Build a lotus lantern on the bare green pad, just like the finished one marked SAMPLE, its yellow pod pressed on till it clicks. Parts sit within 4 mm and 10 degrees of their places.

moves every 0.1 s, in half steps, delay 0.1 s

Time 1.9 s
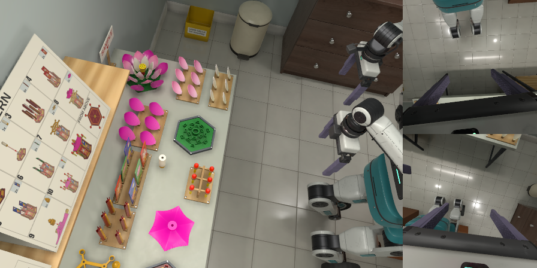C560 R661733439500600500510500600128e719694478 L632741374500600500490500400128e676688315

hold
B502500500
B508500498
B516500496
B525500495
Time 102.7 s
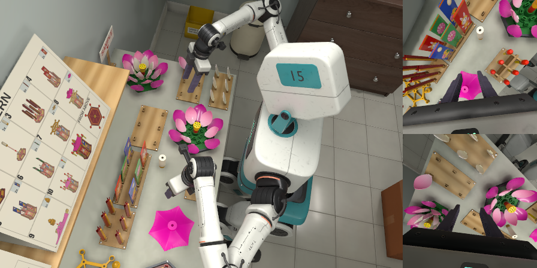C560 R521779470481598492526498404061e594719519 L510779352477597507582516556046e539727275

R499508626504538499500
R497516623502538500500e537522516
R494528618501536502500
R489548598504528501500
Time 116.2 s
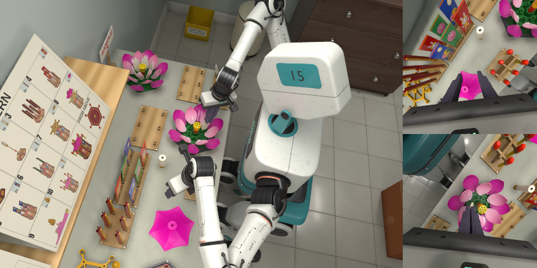C560 R542787430489599496406489467002e584692493 L510779352477597507582516556046e539727275

R500516500
hold
hold
R500500500
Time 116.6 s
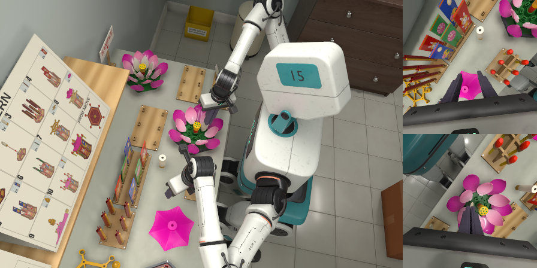C560 R542790430489599496406489467002e583692492 L510779352477597507582516556046e539727275

hold
R500500500500500500512
hold
hold
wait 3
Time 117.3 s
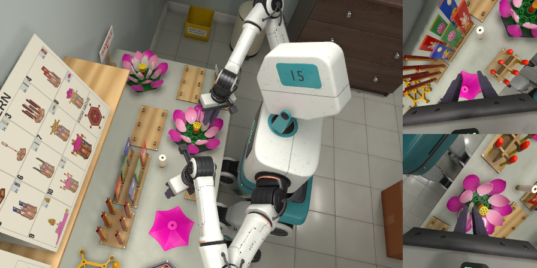C560 R542790430489599496406489467014e583692492 L510779352477597507582516556046e539727275

R500496500
R502478500
R507458506
R516446527499506496500
R523448554500514492506
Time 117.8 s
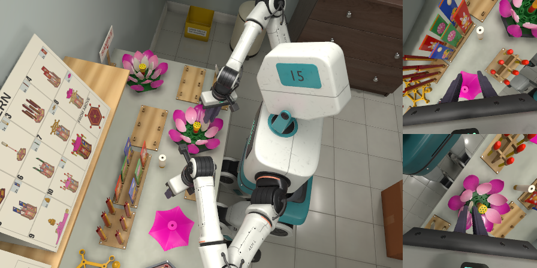C560 R542785431489599496406488467014e586692494 L510779352477597507582516556046e539727275

R532470585499522487500e557536568
R538492609500528484500e557562583
R539506622501532482500e557578585
R540510624503534480500e557580575
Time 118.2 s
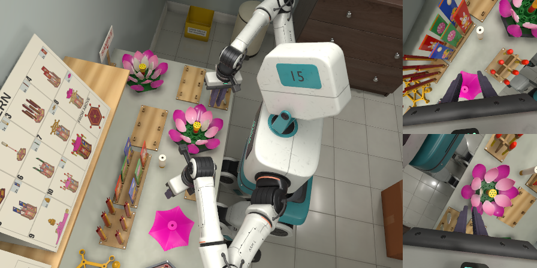C560 R549778448497600496402496482014e598699508 L510779352477597507582516556046e540727275

R541512622503534480500e553582559
R541512620505532481500
R538518609506528483500
R532522591508524485500
